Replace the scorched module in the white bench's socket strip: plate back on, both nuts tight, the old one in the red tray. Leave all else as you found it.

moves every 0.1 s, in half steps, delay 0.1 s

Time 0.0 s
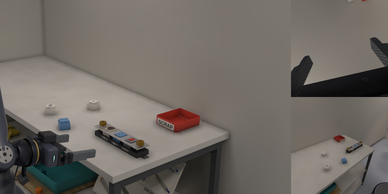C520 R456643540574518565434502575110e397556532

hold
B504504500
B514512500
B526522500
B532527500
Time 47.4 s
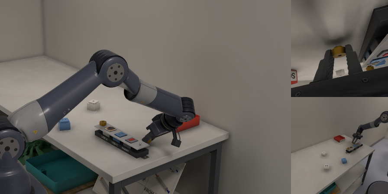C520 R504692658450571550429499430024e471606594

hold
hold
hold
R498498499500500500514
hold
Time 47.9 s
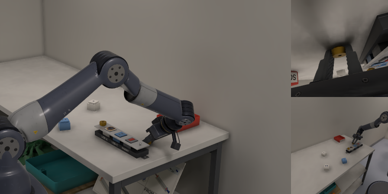C520 R504693658451571551428500430024e471607594

hold
R499498497
R499488497
R499470497
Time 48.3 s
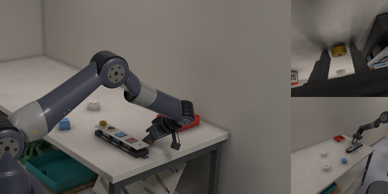C520 R504693658451571551428500430038e471607594

R496448500498498499500
R487430502496494498500
R465432513489486487503
R435458523478472474500
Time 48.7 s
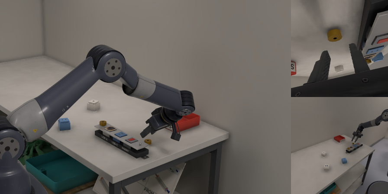C520 R503683658451572549430500429038e468601593

R410480535470460463500
R400496541470454456500
R400502541475454454500
R402502542480452450500
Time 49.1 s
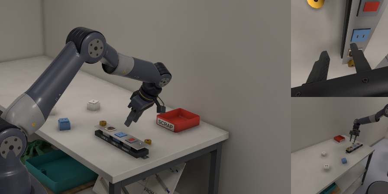C520 R485678666463590521451500413041e452589602

R413502539485454453500
R429504534491462463500
R451510523496472475500
R467516514498482483500
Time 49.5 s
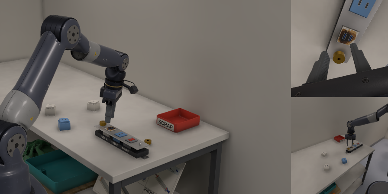C520 R468678674489599503479500402041e433583609

R483522506500490491500
R493524501
R496518498
R499506497500500500500
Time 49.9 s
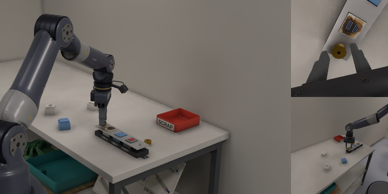C520 R462683677500600501491501400041e429583612

hold
hold
R501498498
R503498499500502500460
hold
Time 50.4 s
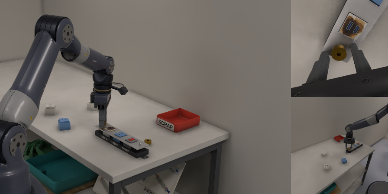C520 R462684677500600501491501400041e429584612

R501498498
hold
R499498497500492500500
R499498497500454500500
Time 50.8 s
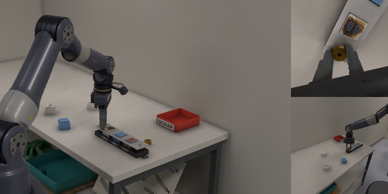C520 R462684677500600500491500400026e430584612

R499498497500414500500
R499498497502396501500
R499498497502392501500
R499498497500394500500
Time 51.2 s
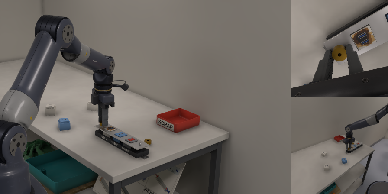C520 R462684677500600500552500415026e430584612

R499498497500390500500
R499498497502390501500
R499498497502390501500
R501498498499392502500
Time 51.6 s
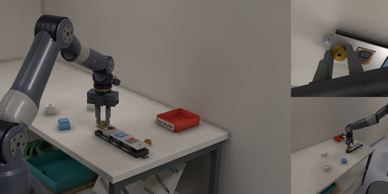C520 R462684677501600501596499471026e429584612

R501498498499392502500
R501498498502392501500
R501498498502392501500
R501498498502390501500
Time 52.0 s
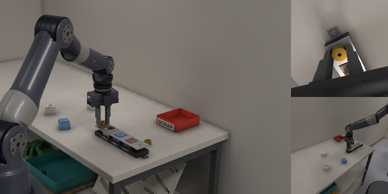C520 R462684677501600501581499559026e429584612

R501498498500392500500
R501498498500390500500
R501498498500392500500
R501498498500392500500
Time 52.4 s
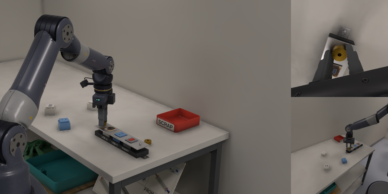C520 R462684677501600501512499599026e429584612

R501498498500392500500
R501498498500390500500
R501498498499398502500
R501498498499438502500
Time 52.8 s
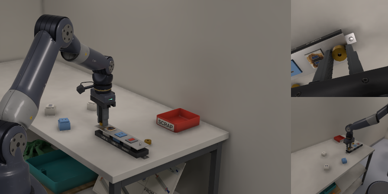C520 R462684677501600501436500577026e429583612

R501498498502478501500
hold
hold
R501498498500546500510
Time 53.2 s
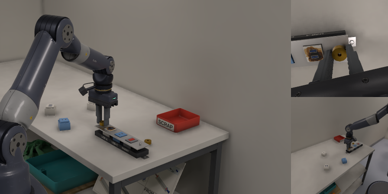C520 R462684677500600501423500564026e429584612

R501498498500592500508
R501498498501612498500
R499498497501612498500
R498498499500610500500
